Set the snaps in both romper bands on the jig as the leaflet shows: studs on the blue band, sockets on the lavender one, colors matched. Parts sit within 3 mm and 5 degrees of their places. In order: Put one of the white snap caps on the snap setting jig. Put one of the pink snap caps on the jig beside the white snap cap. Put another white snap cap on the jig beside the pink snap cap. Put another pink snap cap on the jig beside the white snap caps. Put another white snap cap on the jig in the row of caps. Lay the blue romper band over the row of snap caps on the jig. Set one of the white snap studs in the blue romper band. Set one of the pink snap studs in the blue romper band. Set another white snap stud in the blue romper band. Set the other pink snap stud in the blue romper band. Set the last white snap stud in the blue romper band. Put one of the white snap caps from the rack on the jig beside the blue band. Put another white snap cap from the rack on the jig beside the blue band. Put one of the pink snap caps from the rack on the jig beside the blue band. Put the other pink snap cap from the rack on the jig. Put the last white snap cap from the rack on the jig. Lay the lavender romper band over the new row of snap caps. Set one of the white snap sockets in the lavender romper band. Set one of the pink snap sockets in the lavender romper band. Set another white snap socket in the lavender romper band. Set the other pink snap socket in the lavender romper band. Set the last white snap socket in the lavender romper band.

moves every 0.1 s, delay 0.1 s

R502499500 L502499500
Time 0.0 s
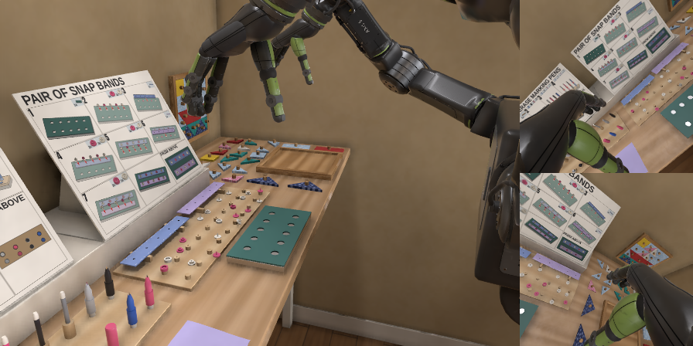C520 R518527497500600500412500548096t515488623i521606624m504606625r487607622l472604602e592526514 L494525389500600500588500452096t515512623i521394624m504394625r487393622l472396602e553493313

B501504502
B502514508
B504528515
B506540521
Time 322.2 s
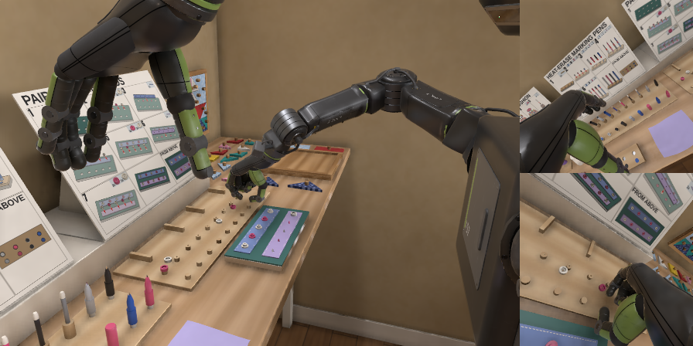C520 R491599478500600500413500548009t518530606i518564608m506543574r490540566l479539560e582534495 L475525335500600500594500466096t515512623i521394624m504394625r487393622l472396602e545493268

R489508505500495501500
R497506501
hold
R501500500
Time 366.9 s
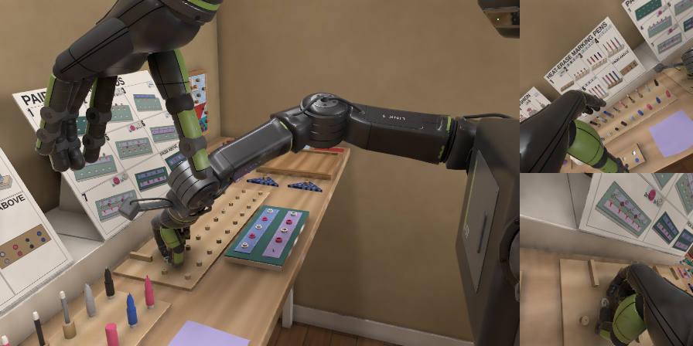C520 R457605421500600500445500583009t517530606i518564608m506544574r490540566l479539559e532541445 L475525335500600500594500466096t515512623i521394624m504394625r487393622l472396602e545494268

R501499498
hold
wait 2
Rt501505500i501495500
hold
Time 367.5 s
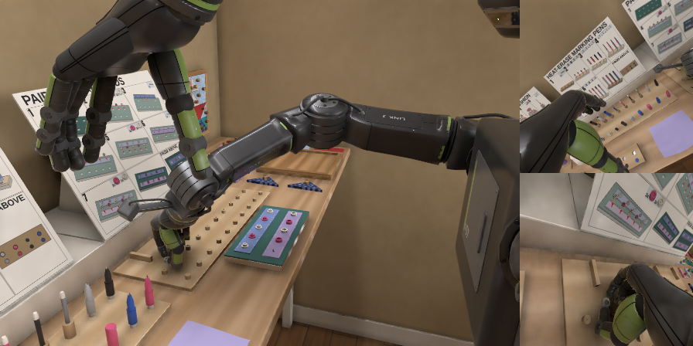C520 R457605420500600500445500583009t517530606i518564608m506544574r490540566l479539559e532541445 L475525335500600500594500466096t515512623i521394624m504394625r487393622l472396602e545494268

hold
Rt500502500i500495500
Rt500498499i500498499r500500499
R501500501t500499499m500500497r500500497l500500498
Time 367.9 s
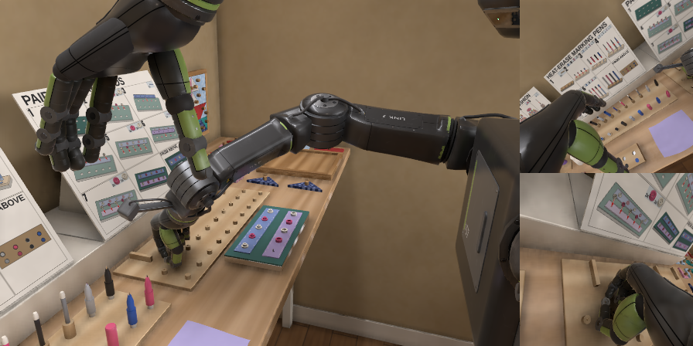C520 R457605420500600500445500583003t518534606i518560608m506544574r490540566l479539559e532541445 L475525335500600500594500466096t515512623i521394624m504394625r487393622l472396602e545494268

Rt500502499i500498499
Rm500500497r500500497l501500497
R501500500m500500497r500501498
Rr500501498l500501498
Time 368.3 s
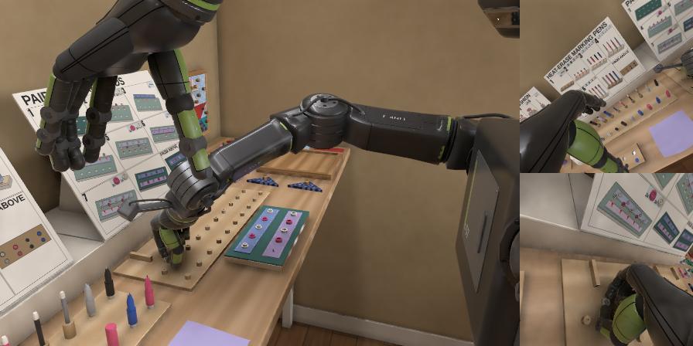C520 R457606421500600500445500583003t518533606i518559607m506544571r490540563l479539557e532541445 L475525335500600500594500466096t515512623i521394624m504394625r487393622l472396602e545494268

R502501501
Rm500500499
hold
R501500501
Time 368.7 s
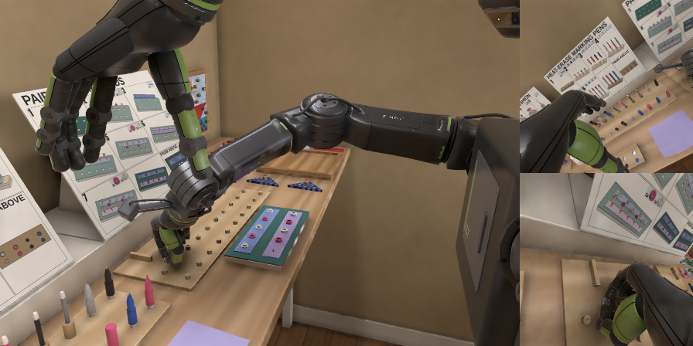C520 R457606421500600500445500583002t518534606i518558607m506544569r490541561l479540555e532541445 L475525335500600500594500466096t515512623i521394624m504394625r487393622l472396602e545494268

hold
hold
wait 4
R501496500
R501492500
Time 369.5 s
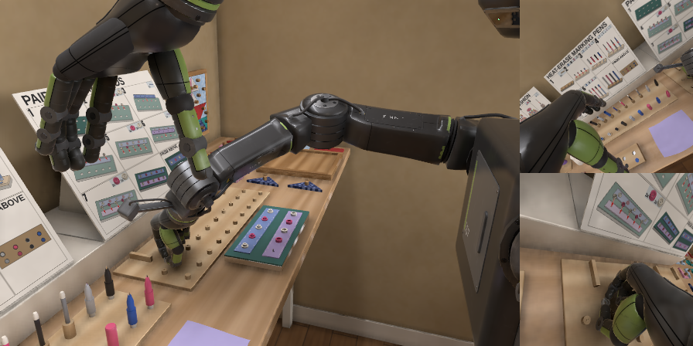C520 R457606421500600500445500583002t517534606i518558607m506544568r490541561l479540555e532541445 L475525335500600500594500466096t515512623i521394624m504394625r487393622l472396602e545494269

R501490500
R502489501i500498499
R505488501499498500500
R509487501499497500500
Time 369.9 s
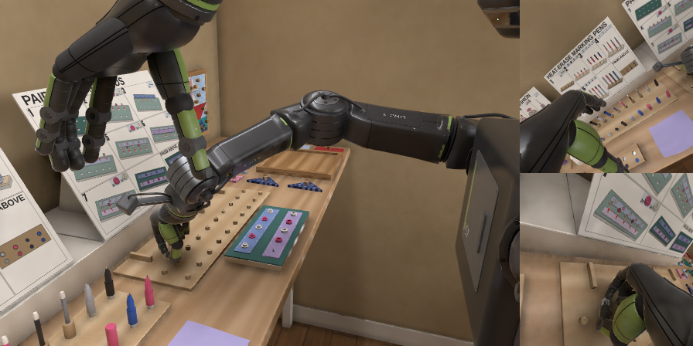C520 R457602421500600500445500583002t517534606i518558608m506544568r490541561l479540555e532539445 L475525335500600500594500466096t515512623i521394624m504394625r487393622l472396602e545494268

R517488502500495500500t500502499
R525490503500494500500
R530495503500493500500
R532498502500493500500
